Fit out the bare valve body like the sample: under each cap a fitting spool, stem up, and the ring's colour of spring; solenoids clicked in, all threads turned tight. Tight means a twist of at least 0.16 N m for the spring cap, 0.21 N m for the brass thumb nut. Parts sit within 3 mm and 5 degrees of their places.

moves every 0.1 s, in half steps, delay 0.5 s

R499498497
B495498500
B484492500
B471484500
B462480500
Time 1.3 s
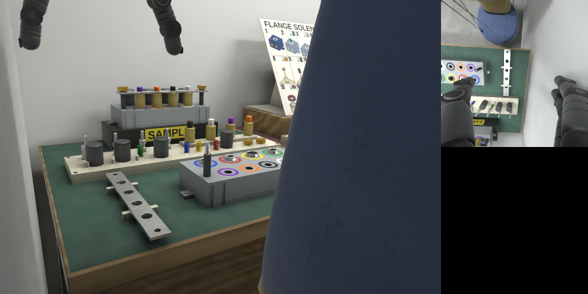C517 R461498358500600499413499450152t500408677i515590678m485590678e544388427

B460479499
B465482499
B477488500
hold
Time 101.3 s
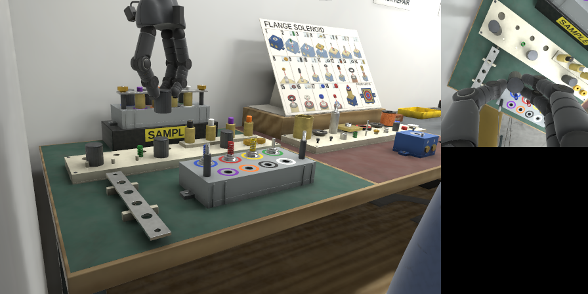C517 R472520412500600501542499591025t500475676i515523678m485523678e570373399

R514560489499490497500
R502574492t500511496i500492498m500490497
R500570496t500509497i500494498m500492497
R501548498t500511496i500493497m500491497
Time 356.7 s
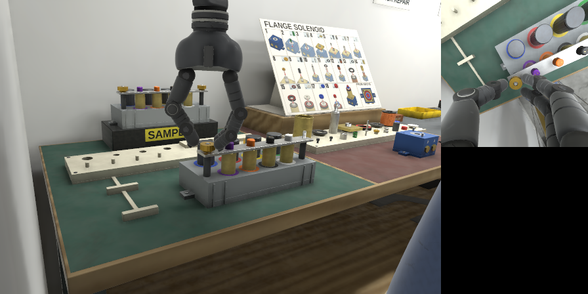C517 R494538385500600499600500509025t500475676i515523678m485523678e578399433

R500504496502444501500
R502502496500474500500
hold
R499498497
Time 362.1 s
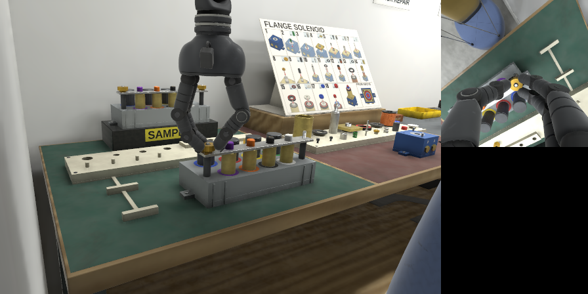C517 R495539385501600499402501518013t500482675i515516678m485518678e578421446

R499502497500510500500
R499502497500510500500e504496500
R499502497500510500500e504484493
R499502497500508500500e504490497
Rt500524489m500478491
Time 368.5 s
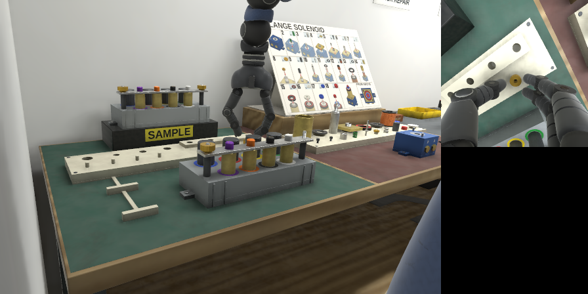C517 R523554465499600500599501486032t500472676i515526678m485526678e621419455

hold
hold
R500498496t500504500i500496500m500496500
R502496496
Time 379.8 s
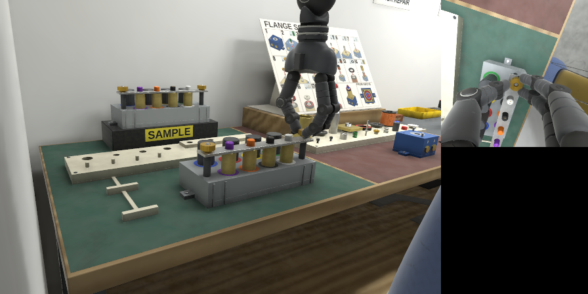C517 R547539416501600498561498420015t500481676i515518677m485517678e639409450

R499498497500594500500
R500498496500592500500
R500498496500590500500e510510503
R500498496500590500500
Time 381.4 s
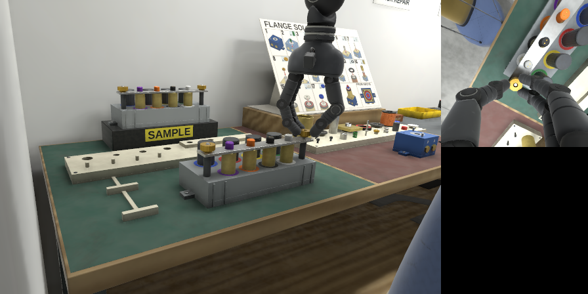C517 R548539415499600500417499555014t500480676i515517677m485517677e643414452

Rt500499500i500500499m500501500
R499494497500482500500t500498500i500502500m500502500
R499494497500460500500t500497500i500503500m500503500
R499494497500438500500m500503500e508498497
R501496498501418498500
R500496500501410498500e504498497
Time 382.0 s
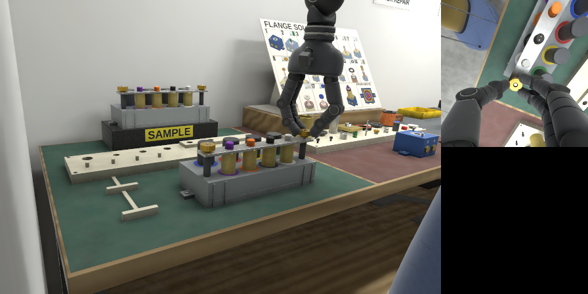C517 R548539415499600500420499560015t500479676i515518678m485517678e643415453

R498498499500408500500
R498498499500408500500i500501500m500502500e503500499
R498498499501408498500i500502500
R496498498503408499500m500502500e498496499
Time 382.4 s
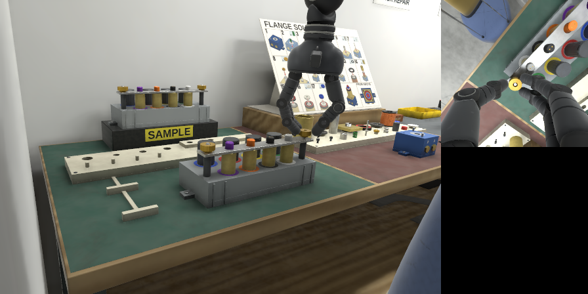C517 R548538416499600499404499528022t500476676i515521678m485520678e643414452

R496498498500406500500
R499496497500408500500t500499500i500501500e502496496
R499498497502408501500
R497498496502408501500e499496497
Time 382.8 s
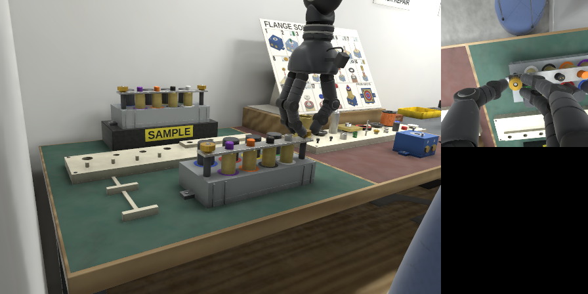C517 R548538416499600499409499459023t500476676i515521678m485522678e643413452

R496498498501408498500
R495496497501408498500e498496499
R496498495500408500500
R497498496500406500500e504496497
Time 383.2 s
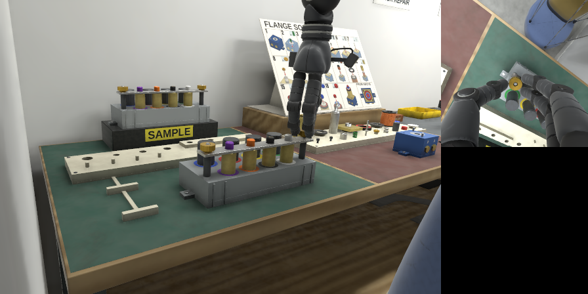C517 R548538416500600499458499409025t500476676i515523678m485523678e642411451

R499498497500408500500
R498496495500408500500e504496497
R498498495500406500500
R498498495502408501500e503496499
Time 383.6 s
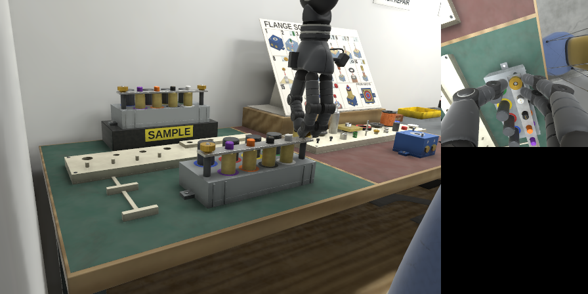C517 R547538416500600499528499404025t500475676i515523678m485523678e641410450

R498498495500408500500
R498498495500408500500e504496497
R499498497500408500500
R500496496500408500500e505496498
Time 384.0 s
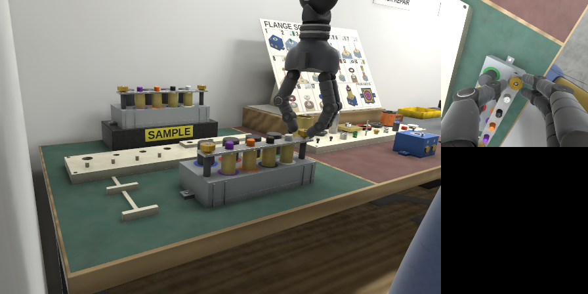C517 R547538416500600499584499446025t500475676i515523678m485523678e640408449

R500496496500408500500
R500498496500408500500e505498498
R500498496500408500500
R502498496500408500500e505496498
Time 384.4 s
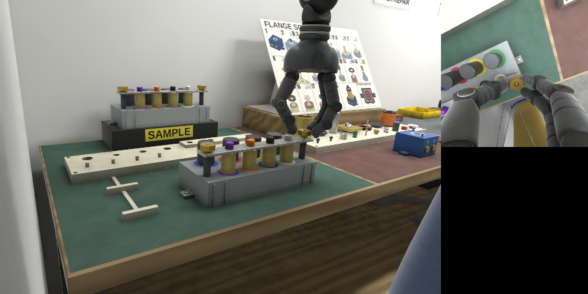C517 R547538415500600499599500515025t500475676i515523678m485523678e639407448

R502498496500408500500
R501498498500406500500e505498498
R501500498500408500500
R501502498500418500500e504500500
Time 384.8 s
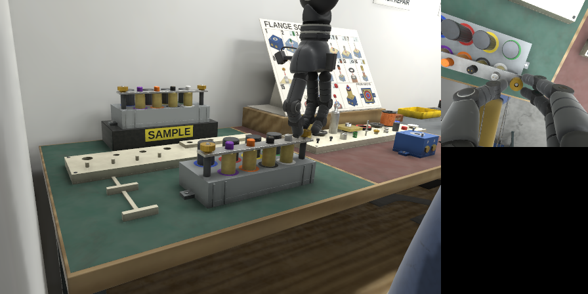C517 R547538415500600499565500576025t500475676i515523678m485523678e639405448

R501504498500430500500
R500500496500458500500
R500498496500486500500
hold
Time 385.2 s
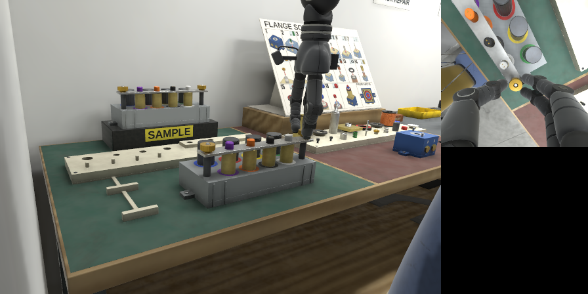C517 R547538415500600500500500600026t500475676i515523678m485523678e639404447

hold
Rt500502500i500498500m500498500
R499498497500502500500t500505500i500496500m500495500
R499498497500504500500i500496500
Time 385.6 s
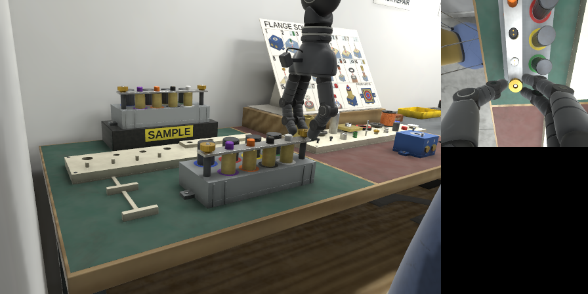C517 R547539415500600499458501591026t500475676i515523678m485523678e639404447

R499498497500506500500t500505500i500496500m500495500
R499498497500508500500t500499500i500495500m500501500
R499498497500510500500i500499500
R499498497500518500500t500505498i500498499m500495498
R497498496503532499500t500511496i500496498m500491497
R497498496503558499500t500508497m500493498e499502502
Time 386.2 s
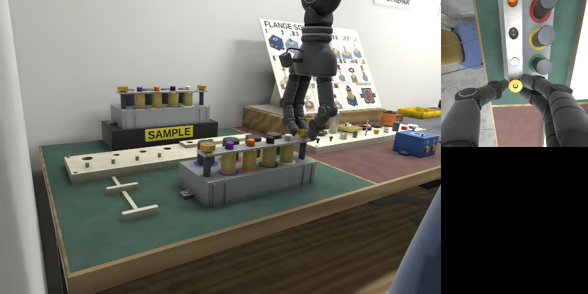C517 R548539415500600499460501592020t500478677i515520678m485521678e639404447

R497498496500582500500t500508497i500495498m500493498
R496496498500592500500t500508497i500495498m500492497e506508505
R496496498500592500500t500509497i500494498m500491497
R496496498500592500500t500510497i500493498m500490497e506508505
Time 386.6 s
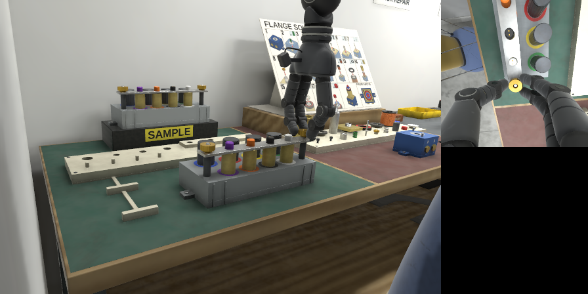C517 R547539415500600499468501595020t500477677i515519678m485521678e639404447

R496496498500594500500
R497496496502594501500e506510505
R497498496502594501500
R499498497500592500500e506510505
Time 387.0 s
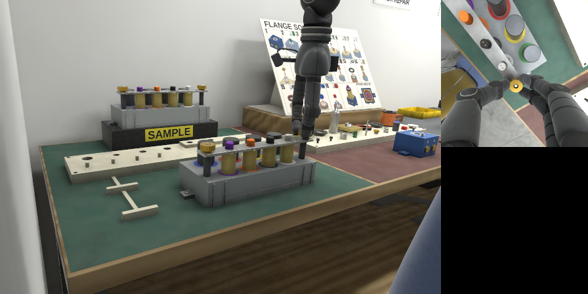C517 R547539415500600500524500597016t500480676i515517677m485520678e639405447

R499496497500592500500
R499498497500594500500e508510506
R499498497500594500500
R499496497500592500500e509510505
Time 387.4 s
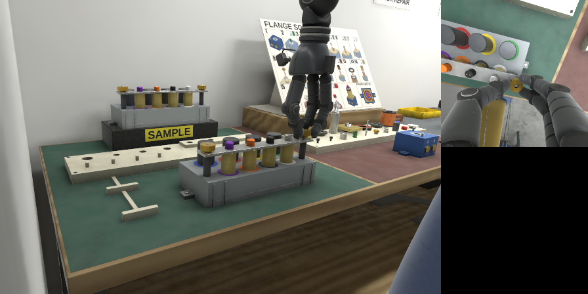C517 R547539415500600500582500557015t500481676i515518678m485520678e639406448

R499498497500594500500
R500498496500594500500e509510505
R500498496500592500500
R498498495500594500500e508510506
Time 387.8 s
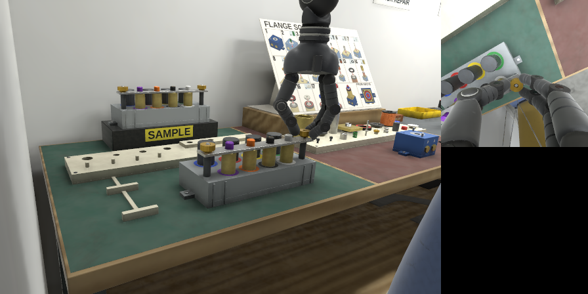C517 R547539416500600499599500489015t500481676i515518678m485519678e639408449

R498498495500594500500
R498498495500592500500e508510506
R500498496500592500500
R498498495500592500500e509510505
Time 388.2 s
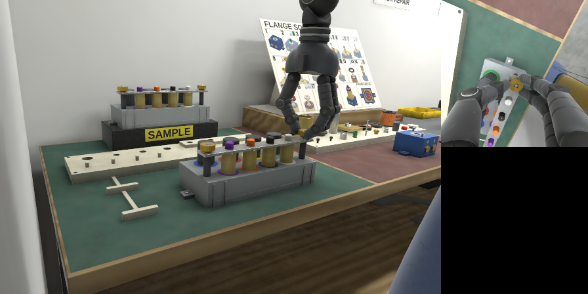C517 R547540416500600499567499426015t500481676i515518678m485519678e640409450

R498498495500594500500
R498498495500594500500e507510504
R497498496500594500500
R497496496502592501500
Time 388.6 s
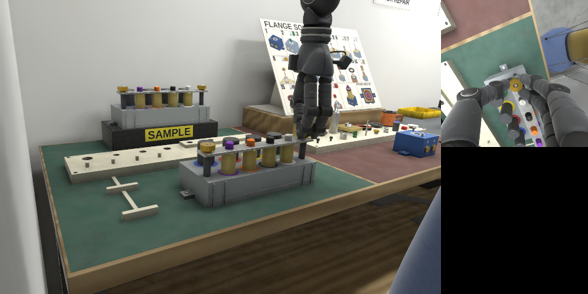C517 R548540416500600499502499400015t500480676i515517678m485518678e641411451

R497498496502592501500e506508505
R497498496500594500500
R497496496500594500500e507508504
R497498496500594500500
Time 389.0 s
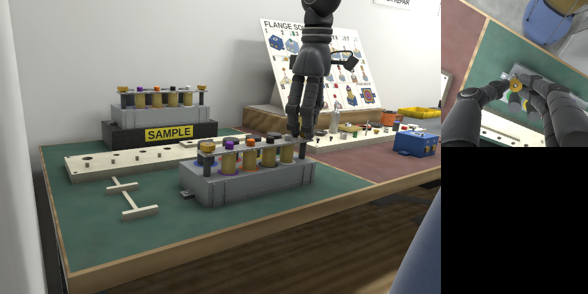C517 R548540416500600499436500423015t500480676i515517677m485518678e641412451

R497498496500592500500e507508504
R497498496502590501500
R497498496502562501500
hold
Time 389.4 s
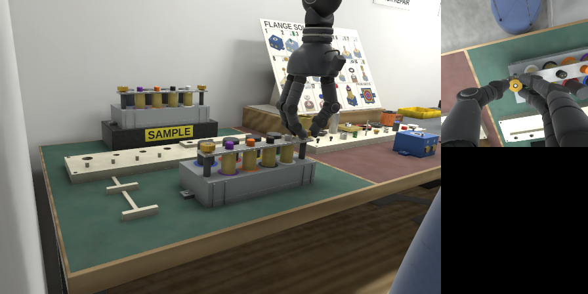C517 R548540416500600500401500484015t500480676i515516677m485518678e641414452

R498498499500504500500
hold
Rt500510496i500495498m500494498
R498496499t500504498i500498499m500497499
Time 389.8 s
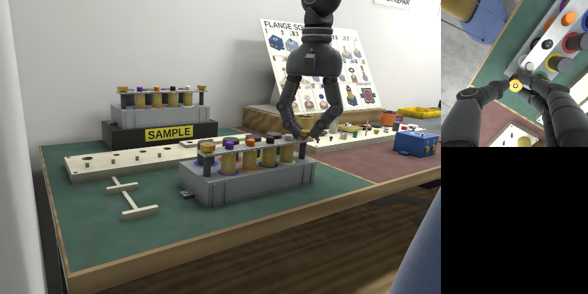C517 R548540415501600500415501553015t500480676i515516677m485518678e641414453

R498492499t500499500i500501500m500501500
R498490499500480500500t500498500i500502500m500502500e510496498
R499490497500456500500t500498500i500503500m500503500e510496498
R499492497500434500500t500498500i500503500m500504500e510496498
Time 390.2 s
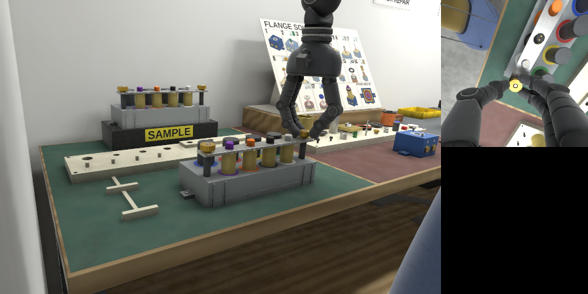C517 R548540415501600500421501562015t500480676i515516677m485518678e641415453

R501496498500418500500e510498498
R500498500500410500500
R498498499500408500500i500502500e506500501
R498498499500408500500i500502500m500501500
R499496497500406500500i500502500e505496498
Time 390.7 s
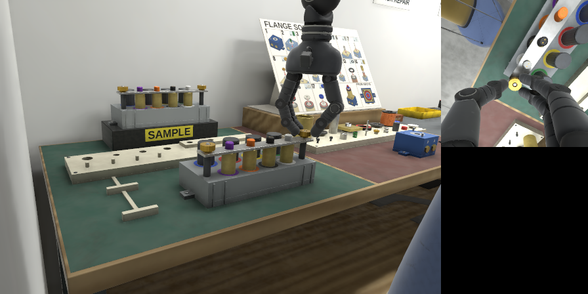C517 R548539415500600500412501548020t500476677i515519678m485520678e641414452

R499498497500408500500
R498498499502408501500e504498497
R498498499500408500500i500501500
R497498496500408500500e504498497
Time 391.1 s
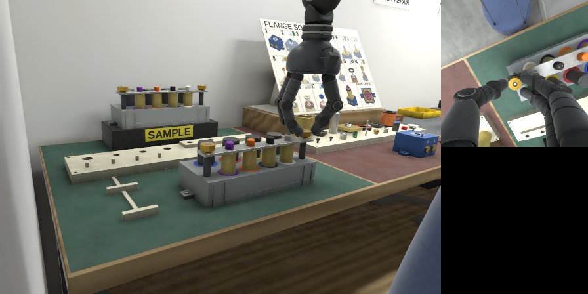C517 R548538416500600499401500484024t500475677i515521678m485523678e642413452

R497498496500408500500
R496496498500408500500e501496498
R496496498502408501500
R497498496502406501500e501496498
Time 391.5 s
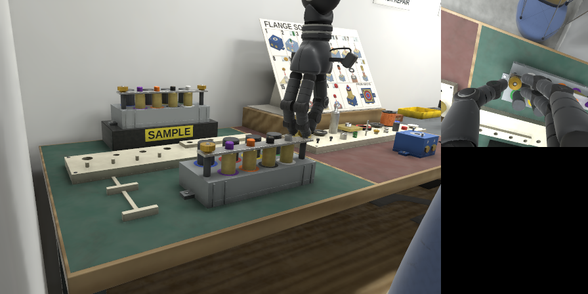C517 R548538416500600500436499423025t500475677i515523678m485523678e642412451

R498500495500408500500
R497498496500408500500e501498498
R497498496500406500500
R498496495500406500500e502496496
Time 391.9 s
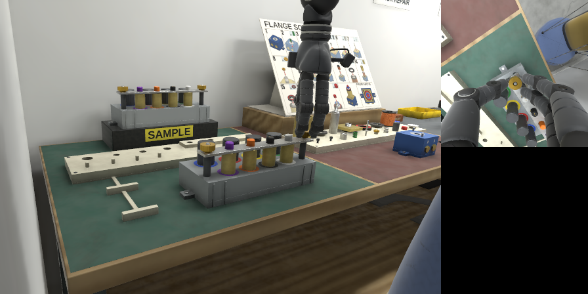C517 R547538416500600499502499400025t500475677i515524678m485523678e641410450

R498498495502408501500
R498498495502408501500e501496498
R500498496500408500500
R500496496500408500500e504498497
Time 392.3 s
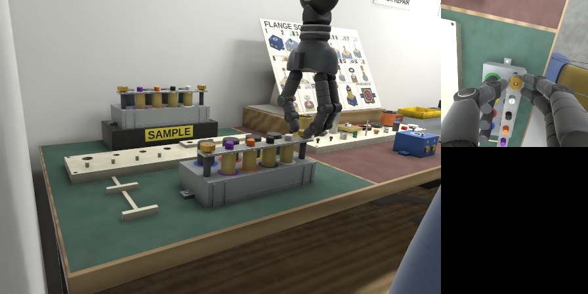C517 R547538416500600499567499426025t500475677i515524678m485523678e640409450

R500498496500408500500
R500498496500406500500e502496496
R500498496500406500500
R500496496502408501500
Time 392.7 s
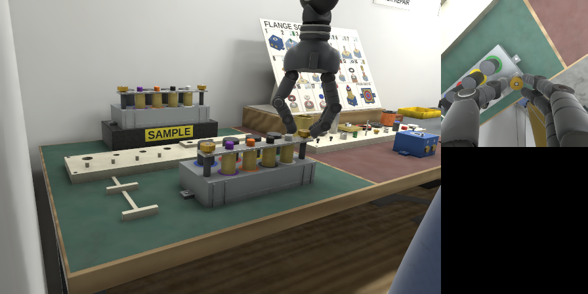C517 R547538416500600499599500489026t500475677i515524678m485523678e640407449

R502496496500408500500e506496497
R501498498500408500500
R501498498500408500500e504498497
R502500496500410500500
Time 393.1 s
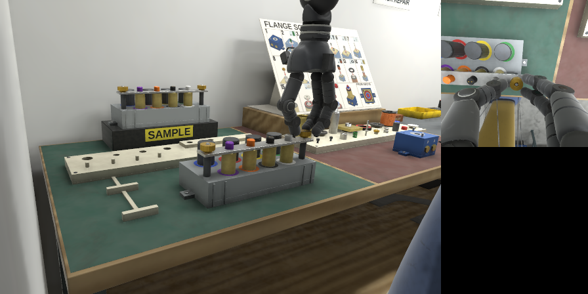C517 R547539415500600499582500557026t500475677i515524678m485523678e639406448

R502502496500420500500
R501504498500432500500e501500498
R501502498500460500500
R499498497500488500500
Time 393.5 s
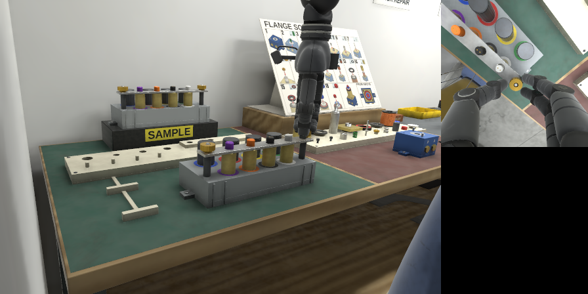C517 R547538415500600499525501597026t500475677i515524678m485523678e639404447

hold
hold
Rt500504500i500497500m500497500
R499496497503502499500t500506500i500496500m500495500
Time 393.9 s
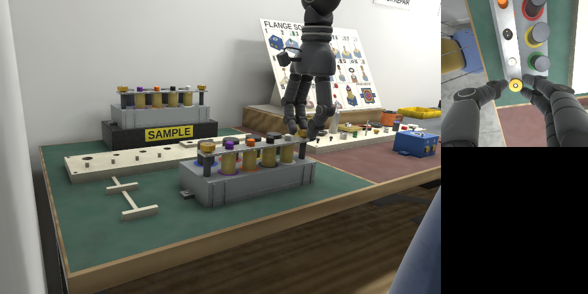C517 R548539415500600499464501593026t500475677i515524678m485523678e639404447

R499496497503504499500i500496500
R497498496500506500500t500500499i500496500m500495500
R497498496500508500500t500500499i500496500m500499500
R499498497500510500500i500495500
R499498497500518500500t500503499i500501500m500498499
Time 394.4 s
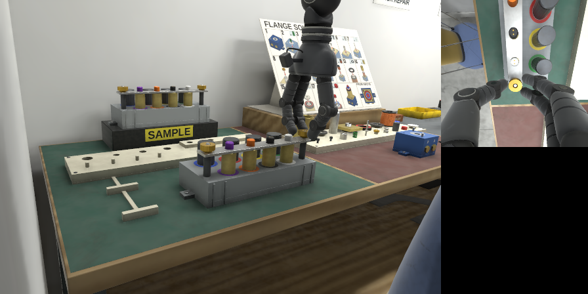C517 R548539415500600499459501591025t500476677i515523678m485523678e639403446

R497498496500532500500t500507498i500498499m500494498
R497498496500558500500t500510496i500496498m500492497
R497498496500580500500t500507498m500493498e505510507
R497498496500590500500t500505498i500497499
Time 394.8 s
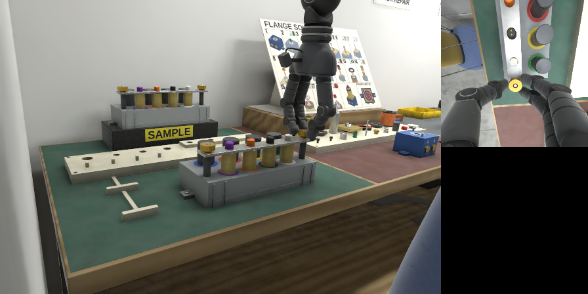C517 R547539415500600500463500593020t500477677i515519678m485520679e639403446

R497498496500594500500t500506498i500497499m500493498e504508505
R497498496500594500500t500507497i500496498m500491497
R497496496502594501500t500508497i500495498m500490497
R496496498502594501500t500509497i500493497m500489496e506510505
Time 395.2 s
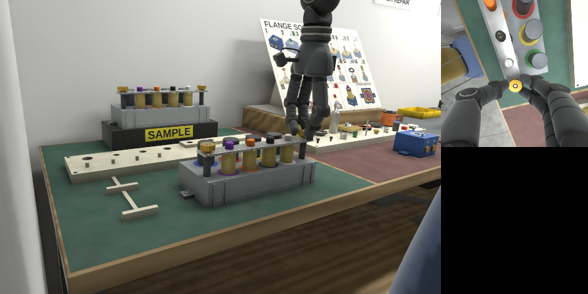C517 R547539415500600500490501599017t500479676i515517678m485520678e639405447

R496496498500592500500t500509497i500492498
R497496496500594500500m500489496e506510505
R497498496500594500500
R499498497500594500500i500492497e508510506
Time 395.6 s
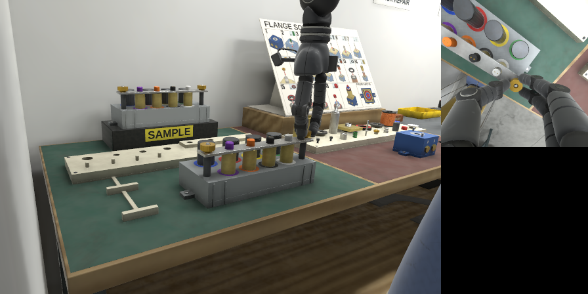C517 R547539415500600499556501583016t500480676i515517677m485520678e639406448

R499496497500592500500
R499496497500594500500e511510505
R499498497499594502500
R497496496502594501500e510510507
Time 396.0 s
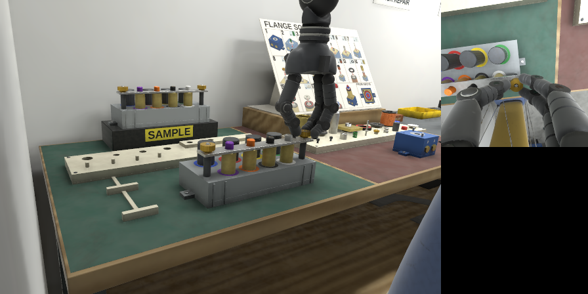C517 R547539416500600500597500524015t500481676i515517677m485519678e639407449

R497496496500592500500
R497498496500592500500e507508504
R499496497500594500500
R498496495500592500500e509510505
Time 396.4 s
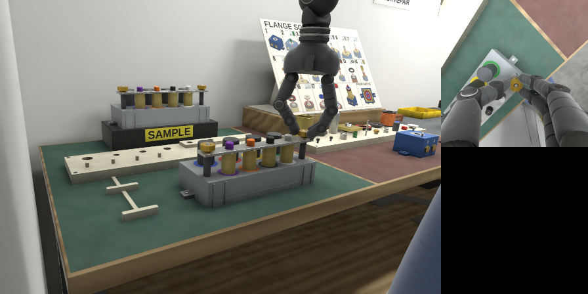C517 R547539416500600499589499454014t500481676i515517677m485519678e639409450

R497498496500592500500
R497496496500594500500e507508504
R497496496500594500500
R497498496502594501500e508510506
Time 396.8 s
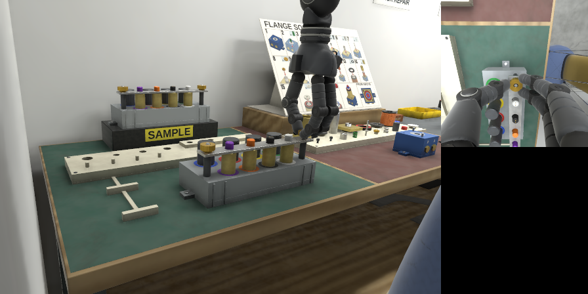C517 R547540416500600499536499407014t500481676i515517677m485518678e640410450

R497496496502592501500
R497496496500594500500e509510505
R497498496500594500500
R497496496500592500500e509508505
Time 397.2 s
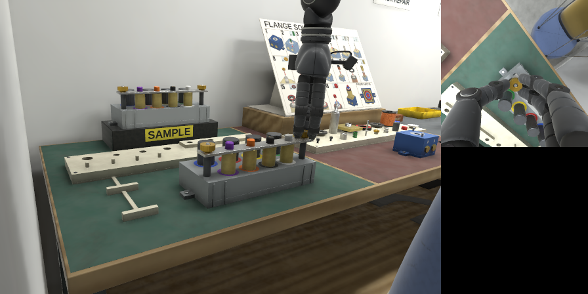C517 R548540416500600499467499406014t500480676i515516677m485518678e641412451

R497496496500594500500
R497498496502594501500e509508505
R497496496502594501500
R497496496500590500500t500511496i500494498m500492497e509508505
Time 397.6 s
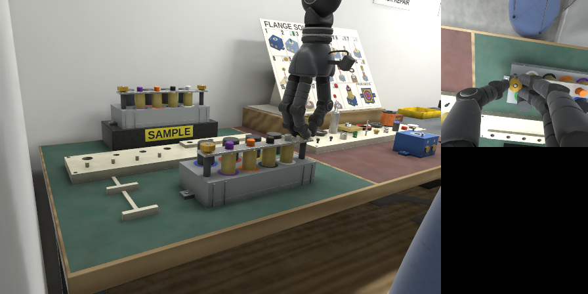C517 R548540416500600500413500452014t500480676i515516677m485517678e641413452

R497498496499560502500
R499496497502524501500
hold
hold
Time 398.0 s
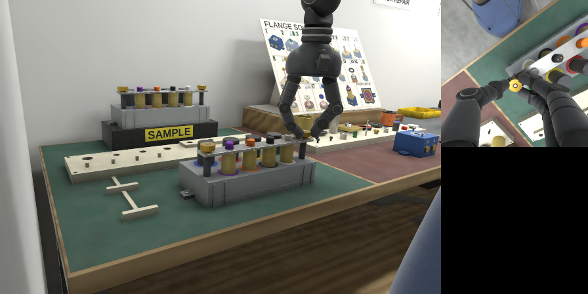C517 R548540415500600500402501521014t500479676i515516677m485517677e641414452

R498494499t500509497i500495498m500493498
R498492499500496500500t500504499i500498499m500497499
R498490499500476500500t500499500i500501500m500501500
R498488499500454500500t500498500i500502500m500502500e512496499
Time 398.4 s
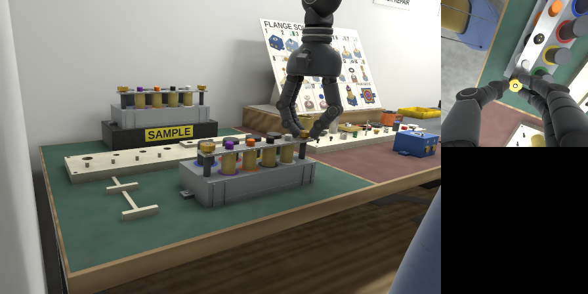C517 R548540415500600500422500562014t500480676i515516677m485517678e641415453

R499490497500432500500t500498500i500503500m500503500e511492497
R501496498500414500500t500498499i500503500m500503500e508498497
R500498500500408500500
R500498500500408500500i500502500m500502500e507500499
